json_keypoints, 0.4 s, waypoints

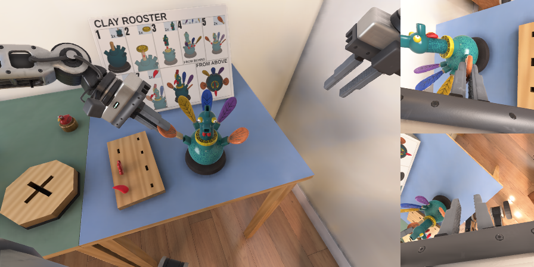R 482 -170 234, 16 26 -95, -13 -95 -28, 23. L 387 170 131, 2 -75 -66, -22 64 -74, 6. Base. Head 13 50. Camera 115 18 468, 62 15 -77, 23 -97 0
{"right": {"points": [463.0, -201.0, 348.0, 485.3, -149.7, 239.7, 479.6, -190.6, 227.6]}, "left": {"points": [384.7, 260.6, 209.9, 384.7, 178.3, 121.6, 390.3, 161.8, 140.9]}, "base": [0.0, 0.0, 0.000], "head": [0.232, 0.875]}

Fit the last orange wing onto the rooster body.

{"right": {"points": [463.0, -201.1, 347.9, 485.3, -149.8, 239.6, 479.6, -190.7, 227.6]}, "left": {"points": [386.1, 258.2, 204.2, 386.1, 173.4, 118.7, 390.4, 160.6, 133.8]}, "base": [-0.1, 0.0, 0.000]}
